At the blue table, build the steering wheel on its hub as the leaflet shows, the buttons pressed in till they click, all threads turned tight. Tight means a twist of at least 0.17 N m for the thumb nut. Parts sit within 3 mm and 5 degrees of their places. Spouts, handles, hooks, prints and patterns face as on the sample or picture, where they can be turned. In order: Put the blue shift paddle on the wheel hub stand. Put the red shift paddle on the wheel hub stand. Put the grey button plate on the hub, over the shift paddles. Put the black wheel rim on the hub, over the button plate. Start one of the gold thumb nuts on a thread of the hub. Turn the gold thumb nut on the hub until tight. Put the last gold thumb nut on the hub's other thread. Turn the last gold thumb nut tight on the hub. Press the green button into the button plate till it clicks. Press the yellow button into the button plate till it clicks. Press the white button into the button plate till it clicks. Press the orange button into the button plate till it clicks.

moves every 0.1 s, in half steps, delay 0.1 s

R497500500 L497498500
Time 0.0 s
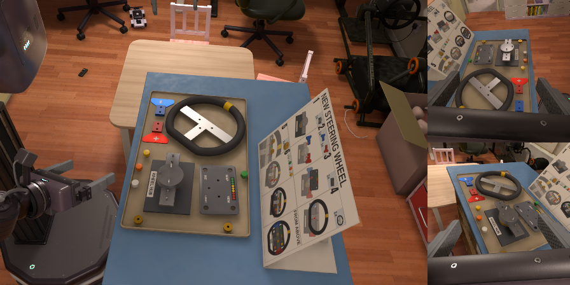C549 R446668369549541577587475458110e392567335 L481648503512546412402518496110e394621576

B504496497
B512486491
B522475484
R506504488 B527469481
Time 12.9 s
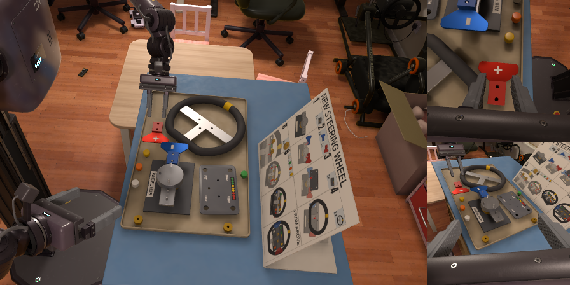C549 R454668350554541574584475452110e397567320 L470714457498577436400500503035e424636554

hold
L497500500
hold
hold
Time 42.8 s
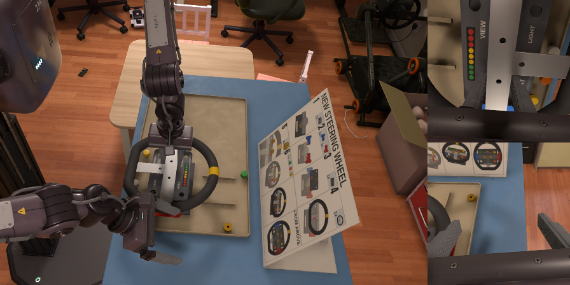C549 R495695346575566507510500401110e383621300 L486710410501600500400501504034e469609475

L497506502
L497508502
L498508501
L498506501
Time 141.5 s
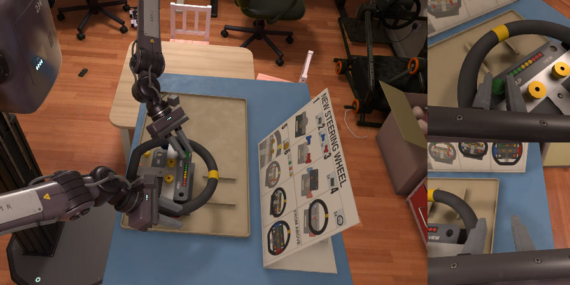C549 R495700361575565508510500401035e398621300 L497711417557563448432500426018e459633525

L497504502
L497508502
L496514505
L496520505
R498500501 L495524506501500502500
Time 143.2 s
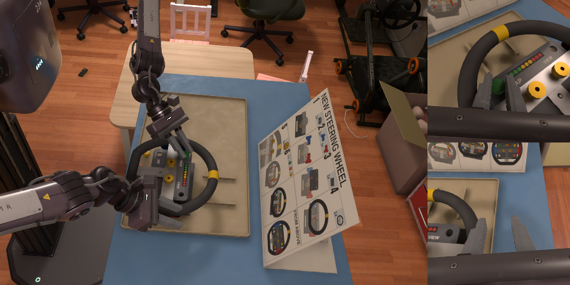C549 R495700361575565508510500401035e398620300 L497710417557563448433500426018e459632525

L495512503
L495518503
L495524506
L495530506
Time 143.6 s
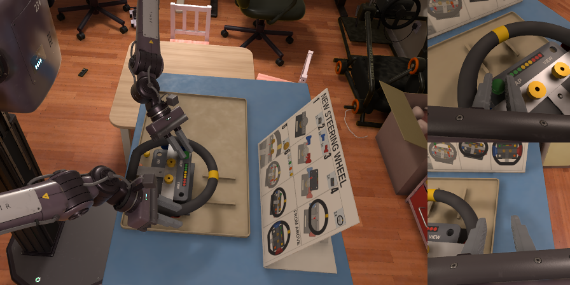C549 R494700361575565508510500401035e398620300 L497711417558561447433500426018e459633525

L493536507
L493540507
L493542507
hold
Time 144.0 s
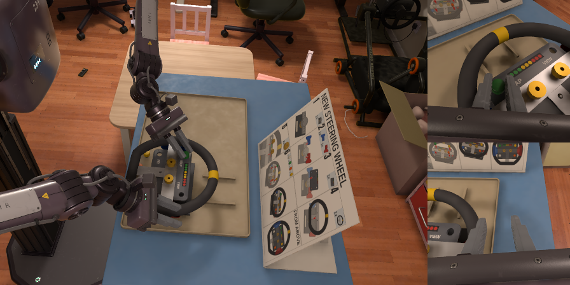C549 R494700361575565508510500401035e399620300 L496711417560559446433500426018e458633525

hold
L493532505
L495522503
L497512502
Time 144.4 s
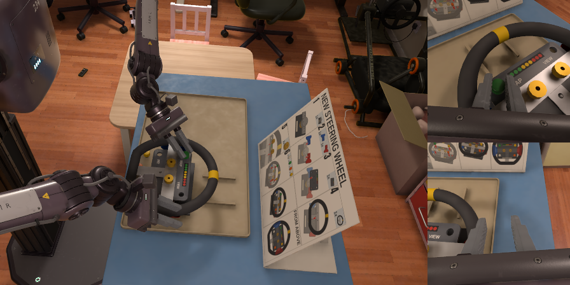C549 R494700361575565508510500401035e399620300 L497711417559560446433500426018e458633525

L497502502
L498498501
L498496501
hold
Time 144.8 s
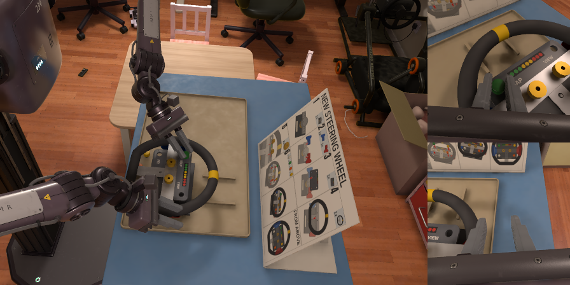C549 R495700361575565508510500401035e398620300 L497711417557563448432500426018e458633525

hold
hold
L498494501500500500513
hold
hold
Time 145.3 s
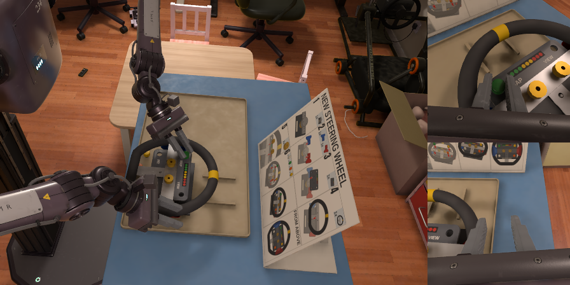C549 R495700361575565508510500401035e398620300 L497711417557563448432500426018e459632525

hold
L497498502
hold
hold
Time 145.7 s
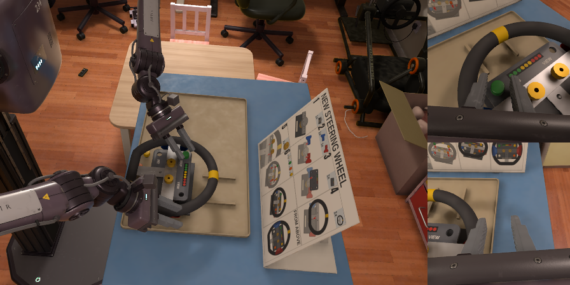C549 R495700361575565508510500401035e398620300 L497710417557563448432500426031e459632525

hold
hold
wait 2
R498496494 L495488503
R497492482 L492476506
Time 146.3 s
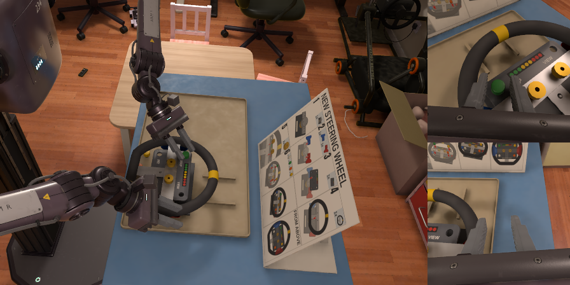C549 R495700361575565508510500401035e398620300 L497710417557563448432500426031e459632525

R497486465 L480466514
R495482452 L463466524500502500500
R493480449e450504499 L440474536501510502500
R495482455e464496501 L418486547502518503500
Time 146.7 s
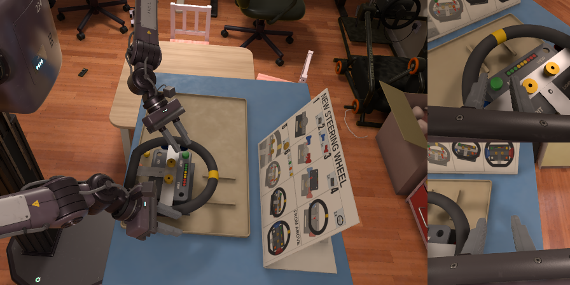C549 R495698353575565508510500401035e388622300 L493704420557563447432500427031e456629530

R497490468 L407494552504522502500e448480562
R500490483 L406504550504524502500e436494565
R500494493 L414514545502524503500e424516562
L425528539502522503500e424526555
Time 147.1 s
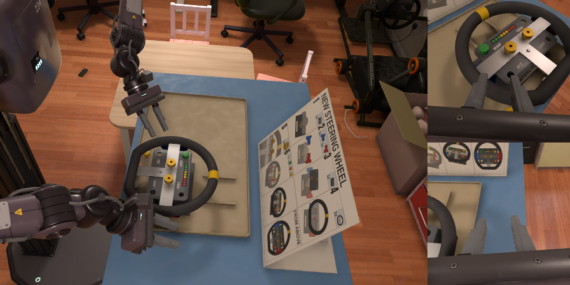C549 R494695346575565508510500401035e381622300 L474702430547566441421501438031e444626544

L448542527501518502500e451526528
L470554514501514502500e479528508
L492560499501510502500e503534490
L502560489500508500500e518536480
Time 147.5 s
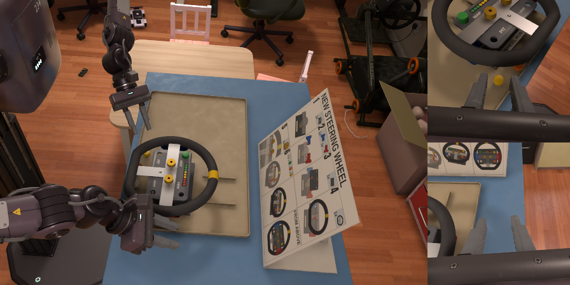C549 R494695345575565508510500401035e381622300 L462711436537567436414500450031e433632551

L506544484
L503524488
L501508494
hold
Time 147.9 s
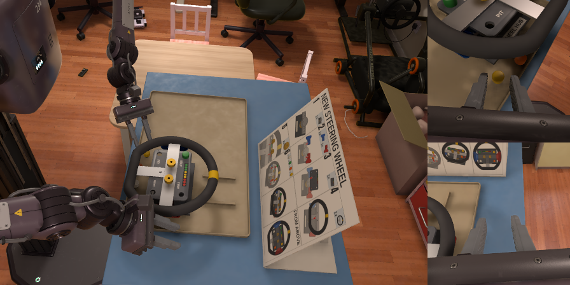C549 R494695345575565508510500401035e381622300 L463721433535567435412500453031e437638547

hold
hold
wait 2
L500500503
hold
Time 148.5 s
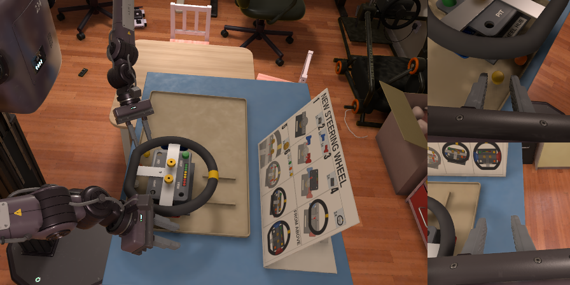C549 R494695345575565508510500401035e381622300 L463721433535567435412500453031e437639547

hold
L498500501
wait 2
L502504496501502502500
L505510489
L507516485
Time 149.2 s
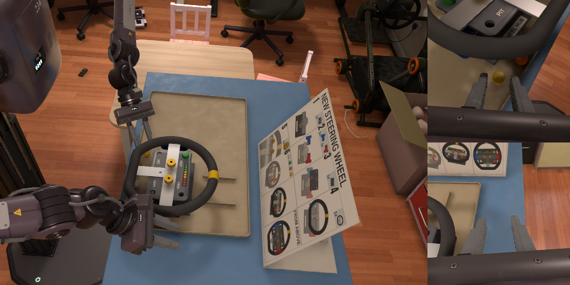C549 R494695345575565508510500401035e381622300 L463722433534568435412500453031e438639546

L506518484
L505514487
L504508492
L500504497
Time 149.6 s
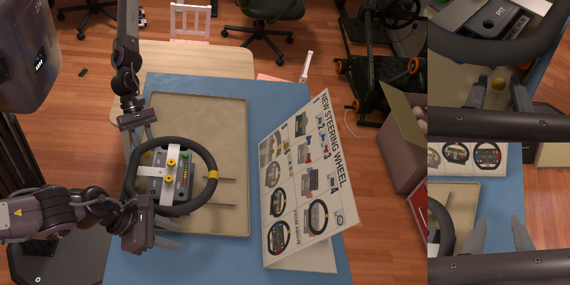C549 R494695345575565508510500401035e381622300 L466726429534568435412500453031e441642542

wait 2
L497498502500500500469
hold
L498500501
hold
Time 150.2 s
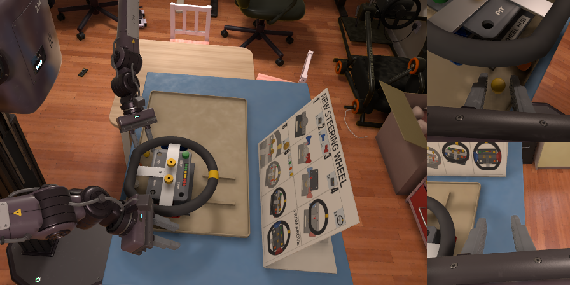C549 R494695345575565508510500401035e381622300 L465726429534568435412500453031e442642542

hold
hold
hold
hold
L494492509
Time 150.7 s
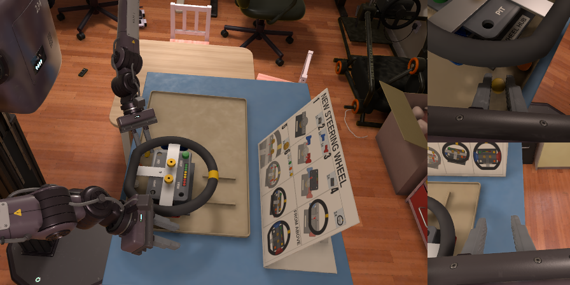C549 R494695345575565508510500401035e381622300 L466726429534568435412500453019e442642542

L490480517
L484460526500498500500
L483440532500496500500
L489424525502490499500
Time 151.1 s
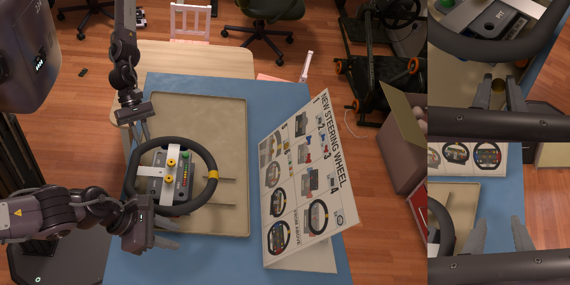C549 R494695345575565508510500401035e381622300 L463720433534568435412499452019e438639546

L497416512503484500500
L511424487501480502500e520472493
L524440465502478503500
L539460445504474502500
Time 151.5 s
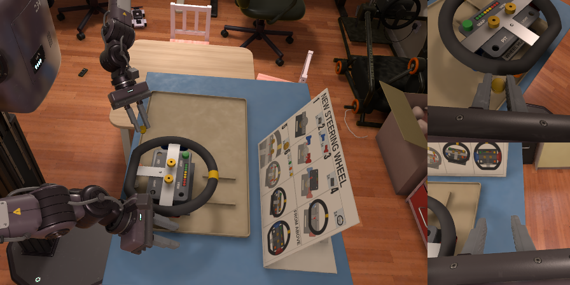C549 R494695346575565508510500401035e381622300 L464703433542569441419499442019e435632550

L548474429503472500500
L550482422500470500500
L550488422500468500500
L548492423499468498500
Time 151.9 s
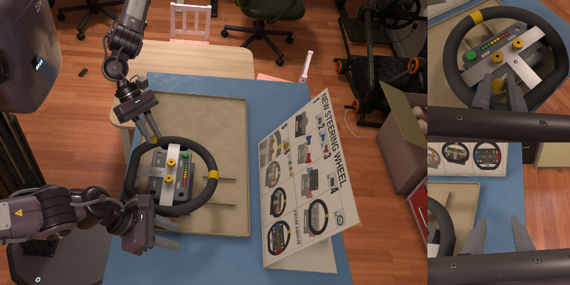C549 R494695345575565508510500401035e382622300 L475698417553570452433500426019e455634530

L548496423499470498500
L548502423499470498500
L550506425499472498500
L548516426498476497500
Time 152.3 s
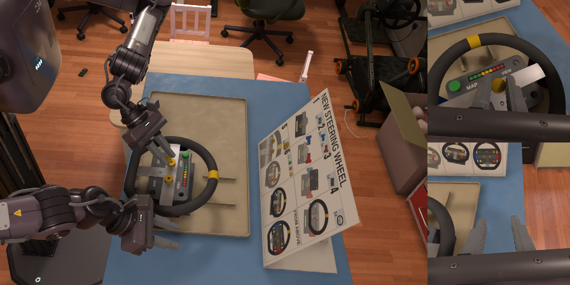C549 R494695345575565508510500401035e381622300 L487698399563569465451500413019e464644503

L542524431499482496500
L530530449500490497500
L517534473499496498500
L509528491
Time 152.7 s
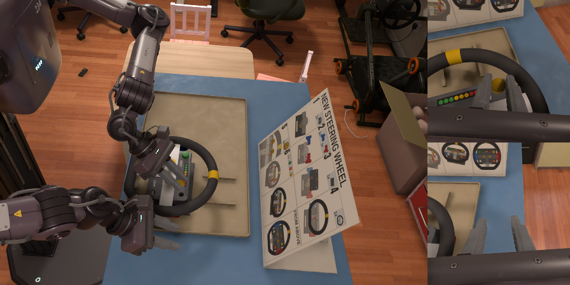C549 R494695345575565508510500401035e381622300 L495704386568568473462501407019e464648483

L500518500
L498508504
hold
hold
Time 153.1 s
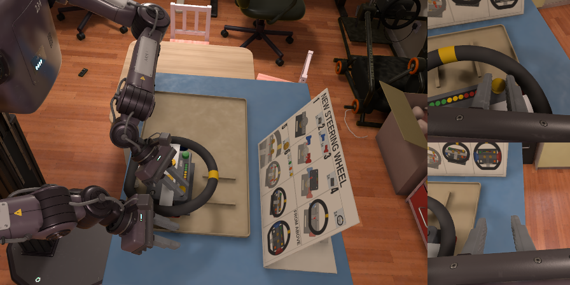C549 R494695345575565508510500401035e381622300 L496707385568568472462500407019e465646482

hold
L497500502
L497502502
L497506502
L497506502
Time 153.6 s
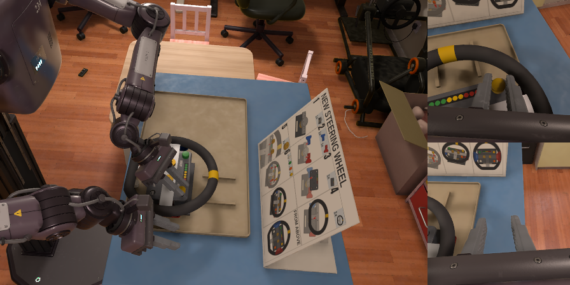C549 R494695345575565508510500401035e381622300 L496708385568568472462500407019e465647482

L497508502
L498510501
L498508501
L497506502
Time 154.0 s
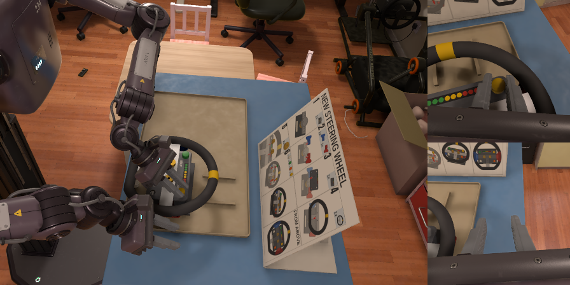C549 R494695345575565508510500401035e381622300 L496710385568568472462500407019e465646482

hold
hold
L497506502
L495512503
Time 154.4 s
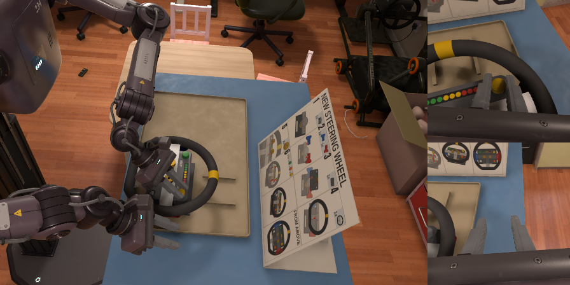C549 R494695345575565508510500401035e381622300 L496711385568568472462500407019e465646482

L495518503501500502500
L493526505
L492532506
L492538506
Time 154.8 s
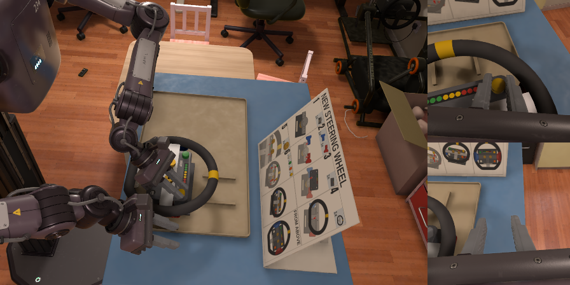C549 R494695345575565508510500401035e382621300 L496711385570566472463499407019e465646481

L492540506
L489542505
hold
hold
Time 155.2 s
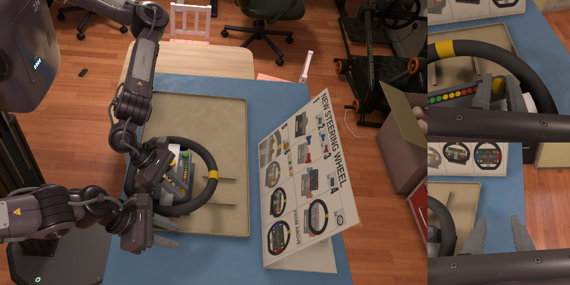C549 R494695346575565508510500401035e382621300 L496711385571565472463499407019e465645481

L491532504
L493522505
L495512503
L497504502
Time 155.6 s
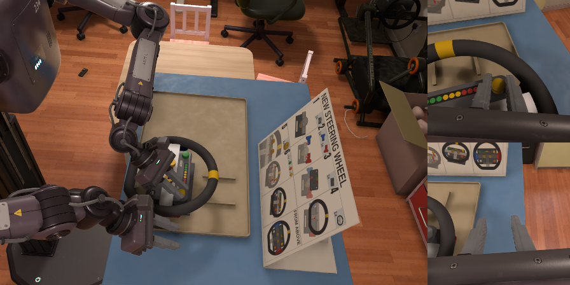C549 R494696345575565508510500401035e382622300 L496711385570566472463500407019e465646481

L497500502
L497496502
hold
hold
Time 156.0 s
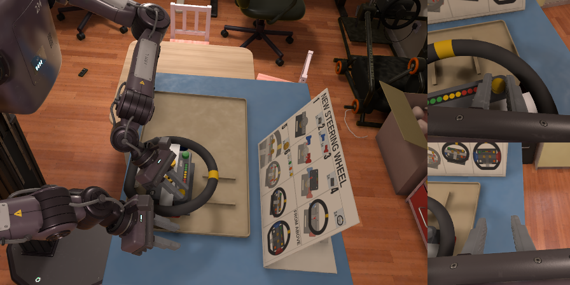C549 R494695345575565508510500401035e381622300 L496711385568568472462500407019e465646482

L497496502501500502512
hold
hold
hold
hold
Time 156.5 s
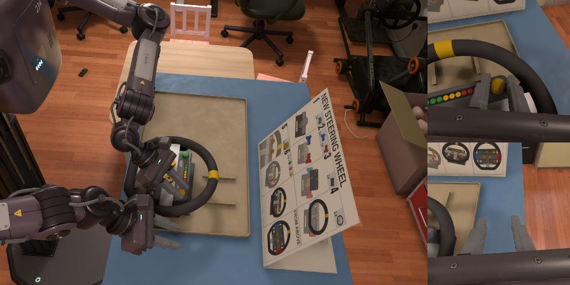C549 R494695345575565508510500401035e381622300 L496711385568568472462500407030e465646482

hold
hold
hold
L497490502
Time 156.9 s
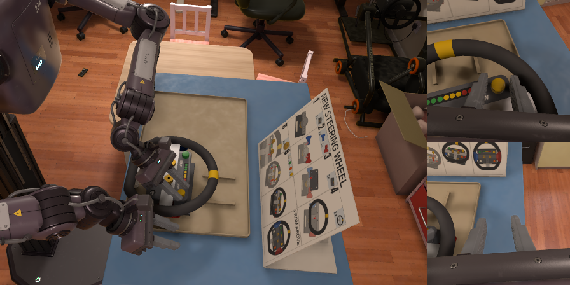C549 R494695345575565508510500401035e381622300 L496711385568568473462500407031e465647482

L495478503500500500504
L493462505
L492450506
L492446506
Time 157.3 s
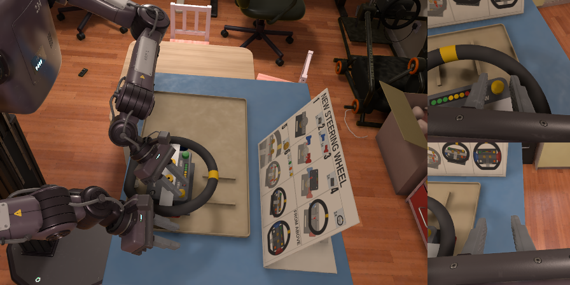C549 R494695345575565508510500401035e381622300 L495705385568568473462500407031e464648482

L495450503
L496462501
L496478501
hold
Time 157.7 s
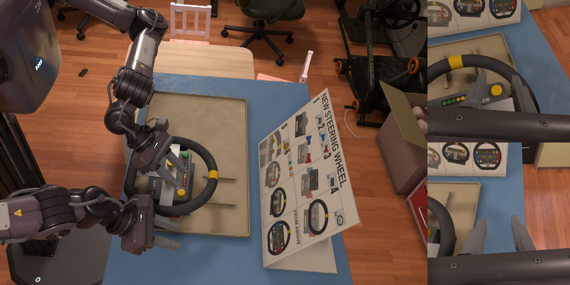C549 R494695345575565508510500401035e381622300 L494696386567569472462500407035e463650482

L500496503499500498500
hold
hold
hold
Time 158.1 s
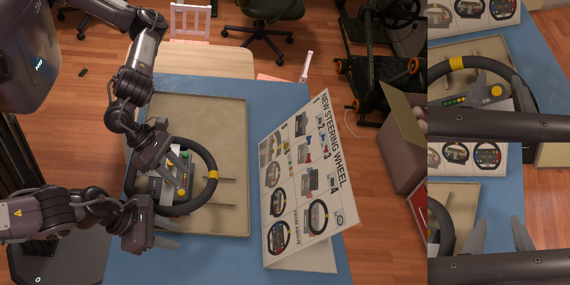C549 R494695345575565508510500401035e381622300 L494695386568568472462500407035e463650482

hold
hold
L496496501
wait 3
B496500500
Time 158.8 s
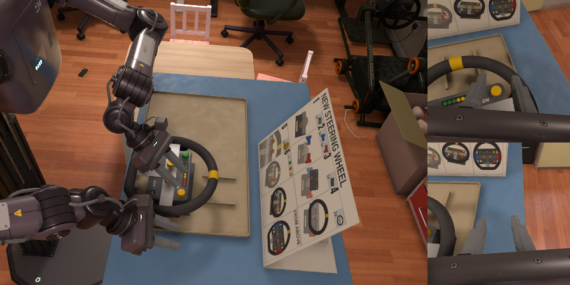C549 R494695345575565508510500401035e381622300 L494695385568568472462500407035e463650481

B484500500
B468500500
B455500500
B449500499
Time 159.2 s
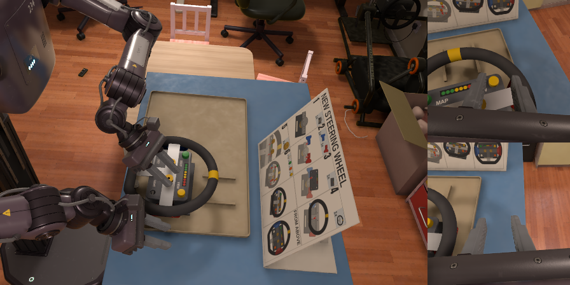C549 R486696346575566508510500401035e374622301 L486696386568568472462500407035e456651482

B451500499
B460500500
B475500500
hold
